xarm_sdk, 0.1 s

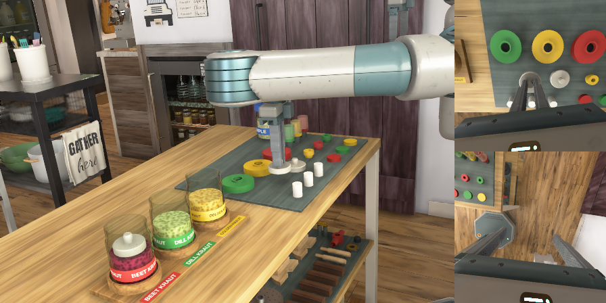R 348 -466 277, 0 0 -100, 0 -100 0, 128. L 510 159 72, 0 0 -100, 14 -99 0, 16. Base. Camera -35 1207 532, 53 -78 -34, -84 -53 -10
right.set_servo_cartesian([348.4, -465.5, 277.2, -179.9, 0.2, 0.0])
right.set_gripper_position(850)
left.set_servo_cartesian([510.4, 159.0, 71.6, -179.8, -0.1, 8.2])
left.set_gripper_position(108)
base.move(0.0, 0.0, 0.0)

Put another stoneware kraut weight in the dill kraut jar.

right.set_servo_cartesian([348.2, -465.4, 277.4, -180.0, 0.2, 0.0])
left.set_servo_cartesian([514.8, 191.9, 136.9, -179.8, 0.0, 8.3])
left.set_gripper_position(55)
